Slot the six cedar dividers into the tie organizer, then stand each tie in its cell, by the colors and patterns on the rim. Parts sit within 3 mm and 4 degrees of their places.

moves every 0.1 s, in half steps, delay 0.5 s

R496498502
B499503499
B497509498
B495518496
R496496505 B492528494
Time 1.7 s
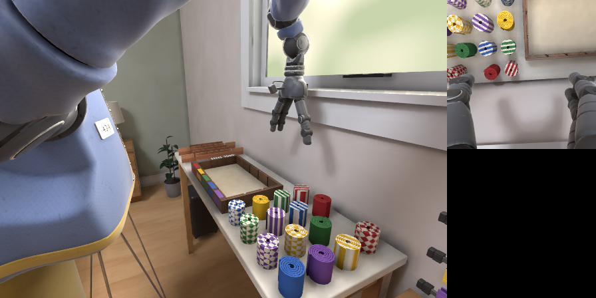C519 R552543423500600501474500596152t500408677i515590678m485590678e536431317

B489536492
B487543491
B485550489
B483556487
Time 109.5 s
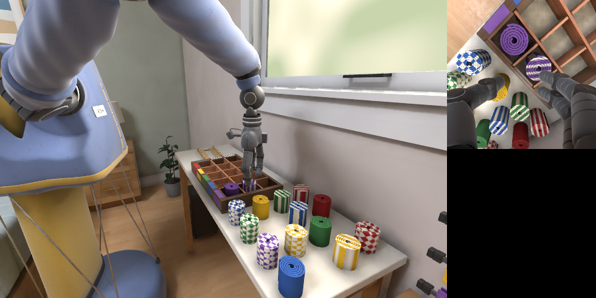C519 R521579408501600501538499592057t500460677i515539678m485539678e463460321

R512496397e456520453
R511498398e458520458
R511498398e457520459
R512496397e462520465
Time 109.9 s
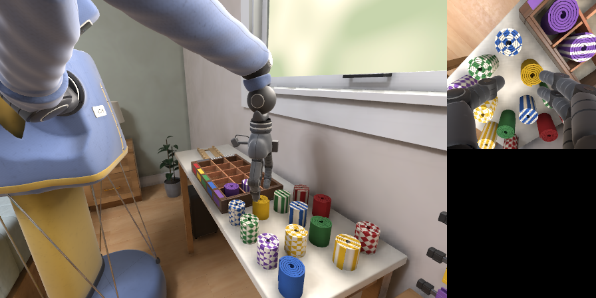C519 R523579387501600501537499593057t500460677i515539678m485539678e452463308

R512496397e467520470
R511498402e468516473
R509502412e476516479
R506508436e486516487
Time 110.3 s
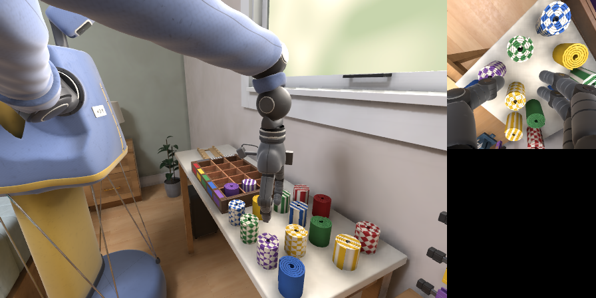C519 R526579361501600501537499593057t500460677i515539678m485539678e441467298

R503514462
R502508486
R499500498
hold
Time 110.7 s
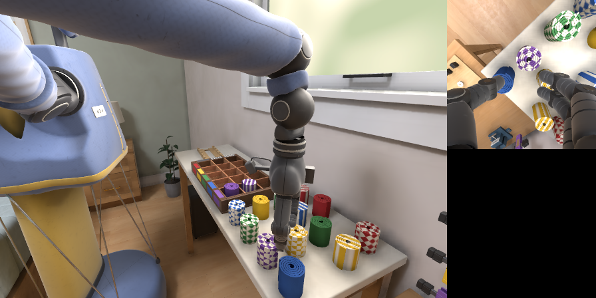C519 R529580339500600501537499593057t500460677i515539678m485539678e434471291

hold
R498512501500502500500
R498528501
R498534501
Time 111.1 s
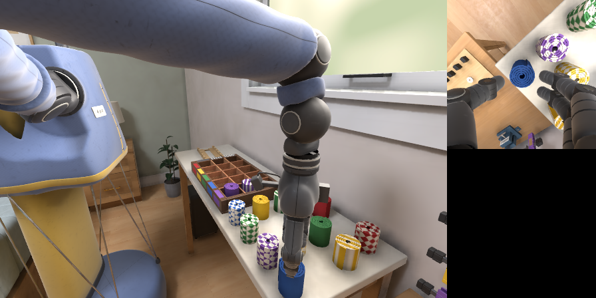C519 R530582333501600500537500593057t500460677i515539678m485539678e433472290

R497528504
R496520502
R498508501
R498500501
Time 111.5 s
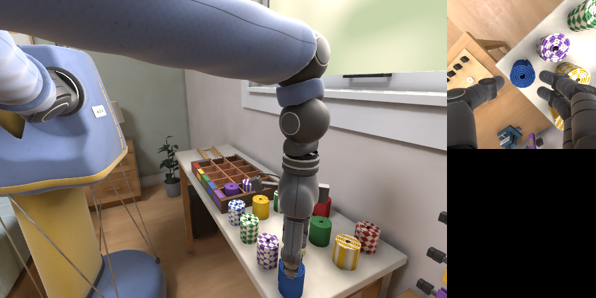C519 R530586333500600500538500592057t500460677i515539678m485539678e433474290

hold
hold
Rt500505500i500495500m500495500
hold
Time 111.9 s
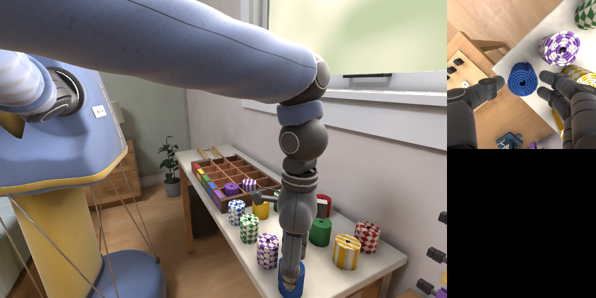C519 R530591333500600500538500592057t500460677i515539678m485539678e434476290

Rt500505500i500495500m500495500
Rt500505500i500495500m500494500
Rt500499500i500494500m500494500
Rt500502499i500498499m500498499
Rt500507498i500496498m500496498
Rt500513497i500494498m500494498
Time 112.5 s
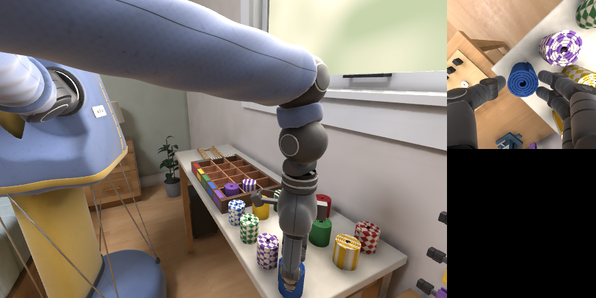C519 R530591333501600500538500592049t500464677i515535678m485535678e434476290

R496488502t500514497i500492498m500492498
R496470502e499488503
R497442504i500491498e495478503
R500414504m500491498e496474505
R491412522e496474505
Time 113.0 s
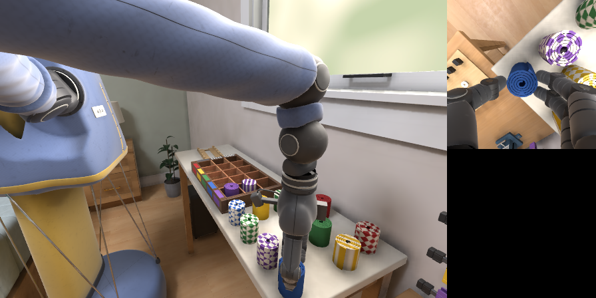C519 R530591333501600500538500592045t500465676i515533678m485532678e434476290

R479428556e503474510
R469456581e512478514
R467478598e521484519
R463494604e526488520
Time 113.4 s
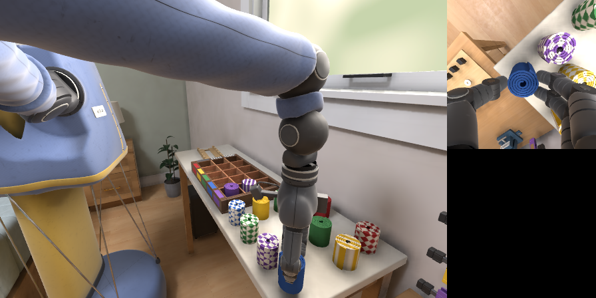C519 R530583333501600500538500592044t500466676i515533678m485532678e432472290

R462498605e527488522
R462498605e532486527
R461498603e535490529
R462498605e537486533
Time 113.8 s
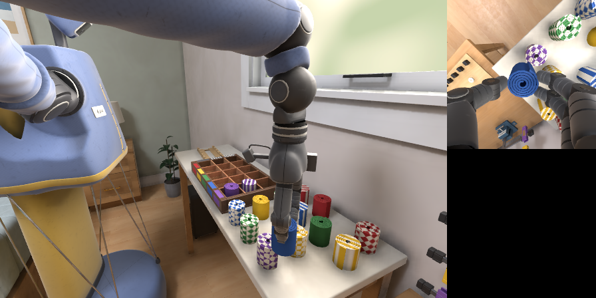C519 R524569350501600499538500592044t500466676i515533678m485532678e434466293

R462498605e539486536
R462498605e542486542
R463498607e543484545
R462498605e545484549
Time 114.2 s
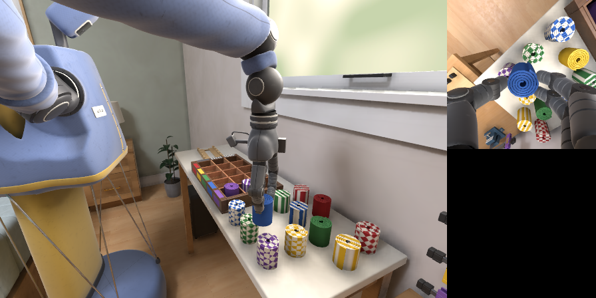C519 R516570372501600499538501592044t500466676i515533678m485532678e440462299

R462496605e547486552
R464498606e548484559
R464498606
R462502602
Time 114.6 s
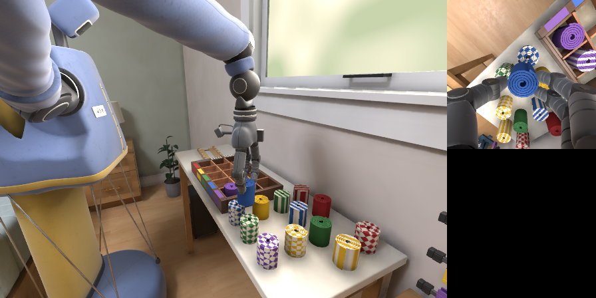C519 R508570395501600499538501592044t500466676i515533678m485532678e450457309

R464508597e547494566
R474516576
R483526545
R491524518
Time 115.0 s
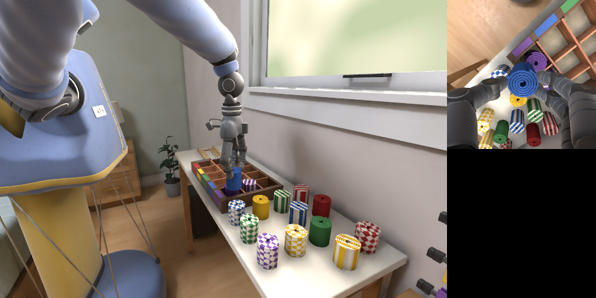C519 R502570415501600499538500592044t500466676i515533678m485532678e461452323

hold
hold
R497496504
hold
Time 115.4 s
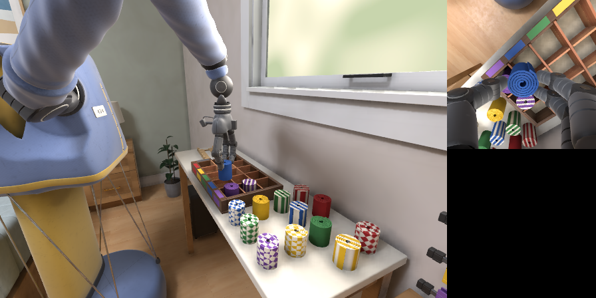C519 R495573434501600499538500592044t500466676i515533678m485532678e470451336

hold
R499524503
R499548503
R499554503e518532504
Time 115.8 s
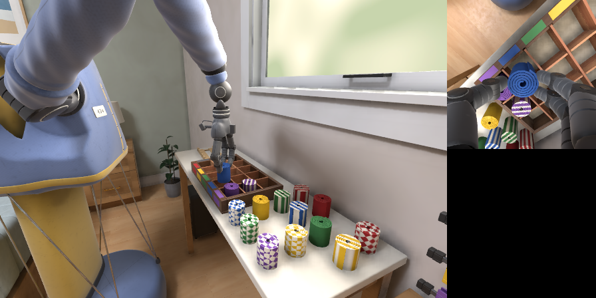C519 R495575435501600500538500592044t500466676i515533678m485532678e471453336

R498546501e513526503
R496530502
R496518502
hold
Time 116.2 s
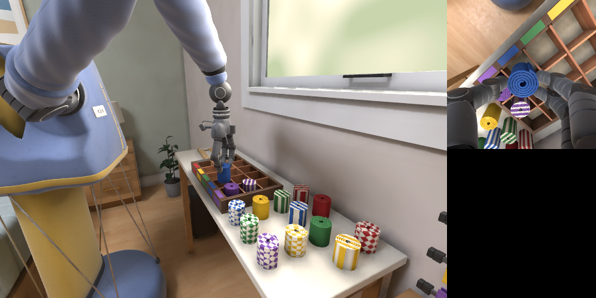C519 R495581435500600500538500592044t500466676i515533678m485532678e473456337

R498500501
hold
hold
Rt500509498i500493499m500494499
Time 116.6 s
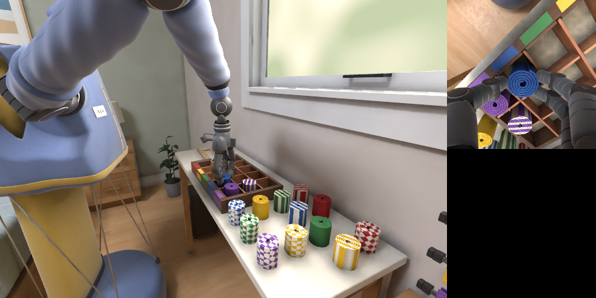C519 R495589435500600500538500592044t500466676i515533678m485532678e475460338

Rt500503500i500498500m500498500
Rt500499500i500501500m500501500
Rt500498500i500502500m500502500
Rt500497500i500503500m500503500
Rt500496500i500504500m500504500
hold
Rt500497500
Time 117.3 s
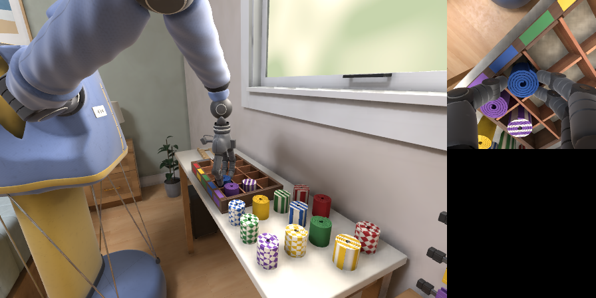C519 R495589435501600500538500592050t500463677i515536678m485535678e475460338

Rm500502500
hold
R496494502
R496482502
R499466498
R507454478
R513452455e462482452
R521468431e455494438
